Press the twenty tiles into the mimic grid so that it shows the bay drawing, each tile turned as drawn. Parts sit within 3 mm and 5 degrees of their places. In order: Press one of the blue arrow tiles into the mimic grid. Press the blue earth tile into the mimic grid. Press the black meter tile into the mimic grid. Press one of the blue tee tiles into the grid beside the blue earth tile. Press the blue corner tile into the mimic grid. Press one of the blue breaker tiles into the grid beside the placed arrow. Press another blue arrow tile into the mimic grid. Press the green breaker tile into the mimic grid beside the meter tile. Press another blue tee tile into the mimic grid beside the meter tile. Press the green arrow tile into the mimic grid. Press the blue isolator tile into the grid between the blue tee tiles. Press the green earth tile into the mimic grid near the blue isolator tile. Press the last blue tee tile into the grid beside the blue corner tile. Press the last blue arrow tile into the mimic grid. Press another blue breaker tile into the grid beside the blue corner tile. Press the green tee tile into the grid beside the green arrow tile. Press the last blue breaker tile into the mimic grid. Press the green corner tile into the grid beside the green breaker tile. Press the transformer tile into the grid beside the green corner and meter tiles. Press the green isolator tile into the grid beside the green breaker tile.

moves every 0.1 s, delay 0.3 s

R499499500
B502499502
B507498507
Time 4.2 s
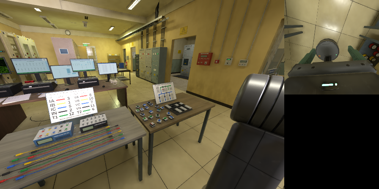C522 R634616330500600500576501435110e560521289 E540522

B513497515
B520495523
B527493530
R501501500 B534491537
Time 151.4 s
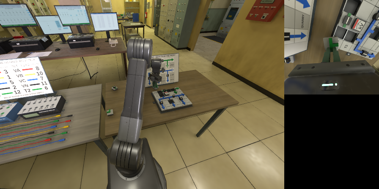C544 R532647430499600499561500421009e498539357 E484543

R562504507501517500500
R550507506500514499500
R536509504500510499500
R520508502501506499500
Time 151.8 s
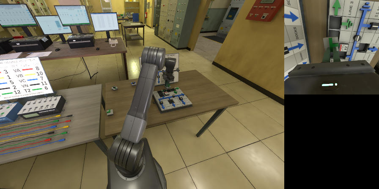C544 R561648434499600500538500408009e514549362 E484543

R509506500
hold
hold
hold
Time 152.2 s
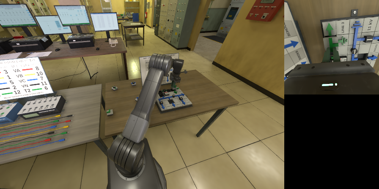C544 R574651436500600500526500403009e523559366 E484543

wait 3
R498499499
hold
hold
R499498499
hold
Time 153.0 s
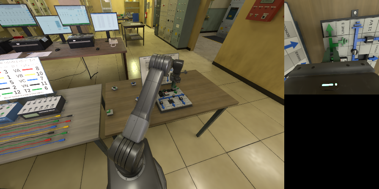C544 R574652436500600500526500403009e523559366 E484543

R499501499
R498505499
R498509500
R498512500
R499513499
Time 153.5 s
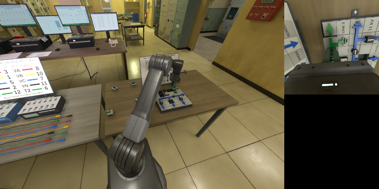C544 R574653436500600500526500403009e523559366 E484543

R499513499500500500500
R500511499
R500509499
R500505499500500500510
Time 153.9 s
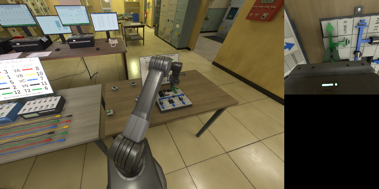C544 R574658437500600500526500403009e523561367 E484543

R499502499500500500508
hold
hold
hold
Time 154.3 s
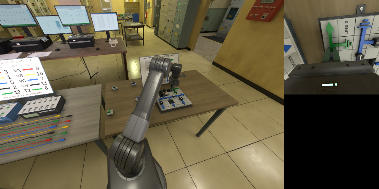C544 R574661437500600500526500403009e524563369 E484543

hold
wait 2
R500493498
R499485498
R495476499
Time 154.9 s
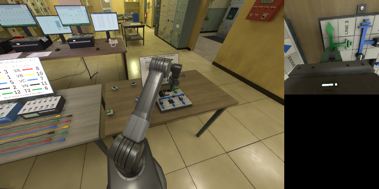C544 R574661437500600500526500403017e524564369 E484543

R489473498500500500520
R475478497
R461485496500499500500
R446492496500498500500
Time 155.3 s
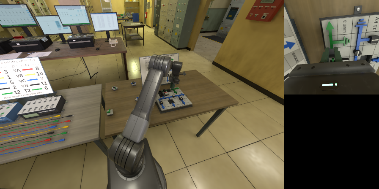C544 R573656436500600500526500403017e523561367 E484543

R438497495500498500500
R433499495500498500500
R433499496500498500500
R433498497500498500500
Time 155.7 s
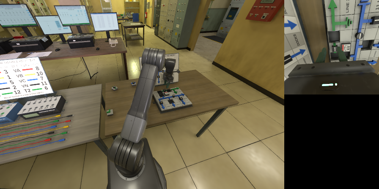C544 R558650435500600500527500404037e514551364 E484543

R433499498
R432499499500498501500
R432499502
R433499506500498500500
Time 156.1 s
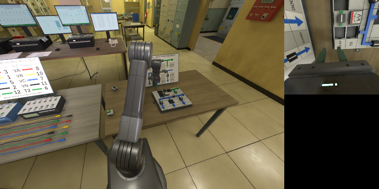C544 R530650434500600500530500405037e499543360 E484543

R435499512500498500500
R440499524500498500500
R448500536500498501500
R463502548501498501500
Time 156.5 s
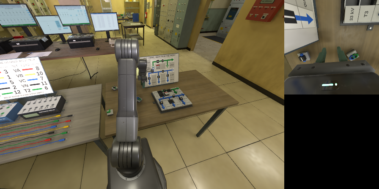C544 R498650436500600500533499406037e485540359 E484543

R477505553
R488508547500499500500
R495510535500499500500
R499508519
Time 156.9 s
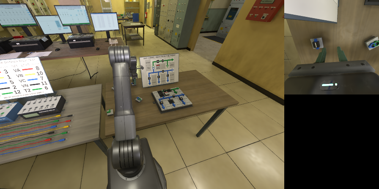C544 R480650449500600500535500406037e474549367 E484543

R501506507
R501502502
R500501500
hold
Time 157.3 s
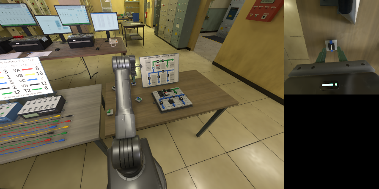C544 R476654465500600499536499407037e472565377 E484543

hold
hold
hold
R501499499
hold
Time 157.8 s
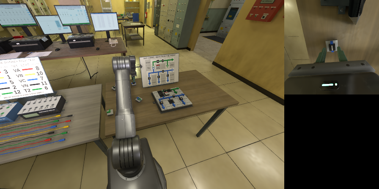C544 R476655465500600500536500407037e472566377 E484543

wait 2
R499504498500499500500
R498510497
R498514497501499500500
R499513498
